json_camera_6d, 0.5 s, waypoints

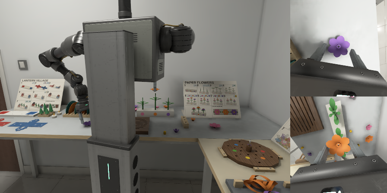R 76 -59 1297, 1 97 23, 7 -23 97, 67. L -396 162 1166, 18 98 12, -55 20 -81, 75. Base. Camera 474, -1 -97 -24
{"right": {"position": [0.076, -0.059, 1.297], "rotation": [-0.998, -0.003, 0.068, 0.067, -0.231, 0.971], "gripper": 0.067}, "left": {"position": [-0.396, 0.162, 1.166], "rotation": [0.813, -0.075, -0.578, -0.555, 0.204, -0.807], "gripper": 0.075}, "base": [0.000, 0.000, 0.000]}

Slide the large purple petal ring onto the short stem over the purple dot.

{"right": {"position": [0.082, -0.030, 1.308], "rotation": [-0.998, -0.001, 0.069, 0.067, -0.233, 0.970], "gripper": 0.065}, "left": {"position": [-0.394, 0.181, 1.169], "rotation": [0.812, -0.079, -0.578, -0.555, 0.202, -0.807], "gripper": 0.069}, "base": [0.000, 0.000, 0.000]}
